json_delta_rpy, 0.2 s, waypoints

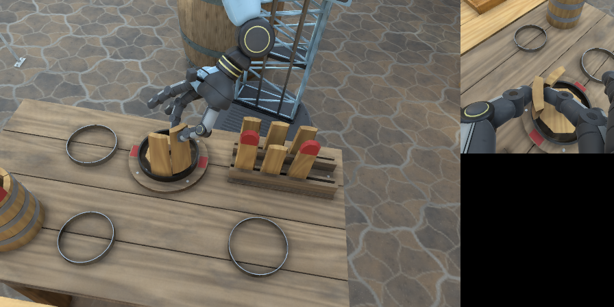R 738 -35 973, 61 -37 -70, -54 -84 -2, 9, tips 0 -17 175, 30 97 176, 0 15 177, -30 94 176. Base. Camera 1201 246 1630, -56 -18 -81, -39 92 7

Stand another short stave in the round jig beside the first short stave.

{"arm": {"position": {"x": -2.9, "y": -4.4, "z": -3.6}, "rotation": {"roll": 0.7, "pitch": -0.5, "yaw": -0.3}, "grip": 0.00, "thumb": {"thumb_x": 0.0, "thumb_y": 17.9, "thumb_z": -8.1}, "index": {"index_x": 0.0, "index_y": 0.5, "index_z": -0.3}, "middle": {"middle_x": 0.0, "middle_y": -28.7, "middle_z": -14.7}}, "base": {"forward": -0.2, "left": 0.0, "turn_left": 0.0}}
